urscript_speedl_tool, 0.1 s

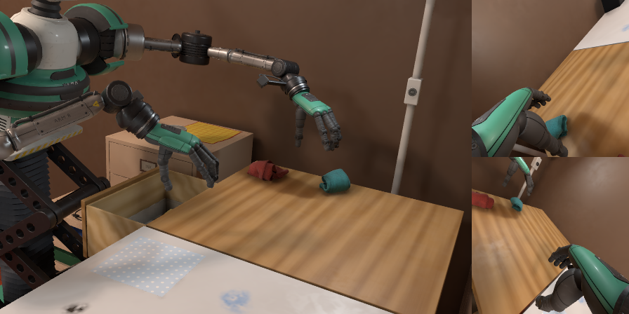R -70 378 922, 21 98 1, 98 -21 4, 70, tips 15 4 124, 21 89 125, 4 90 125, -12 90 121, -28 92 108. L 223 370 1207, 13 98 -16, -60 21 78, 93, tips 15 7 124, 22 -102 125, 4 -101 126, -13 -101 122, -28 -101 104. Base. Camera 670, 2 33 94, 100 -7 0

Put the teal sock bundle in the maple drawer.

speedl(in_tool([0.000, 0.000, 0.000, 0.00, 0.00, 0.00]), a=5) # right
rq_move(68) # right
set_thumb([0.000, 0.000, 0.000]) # right
set_index([0.000, 0.000, 0.000]) # right
set_middle([0.000, 0.000, 0.000]) # right
set_ring([0.000, 0.000, 0.000]) # right
set_little([0.000, 0.000, 0.000]) # right
speedl(in_tool([-0.087, -0.075, 0.030, -0.11, 0.04, 0.11]), a=5) # left
rq_move(1) # left
set_thumb([0.000, 0.010, -0.002]) # left
set_index([0.000, 0.000, 0.000]) # left
set_middle([0.000, -0.011, 0.000]) # left
set_ring([0.000, -0.019, 0.000]) # left
set_little([0.000, 0.000, 0.000]) # left
set_base([0.000, 0.000, 0.00])
